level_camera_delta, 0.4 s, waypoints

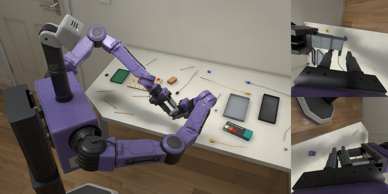R 138 979 1015, -66 71 27, -65 -71 27, 15. L 139 978 1052, 64 71 -28, -66 70 27, 44. Base. Camera 1078, 0 65 76, 100 0 0

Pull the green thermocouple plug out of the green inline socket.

R500500500500500500485 L505505499500500500500
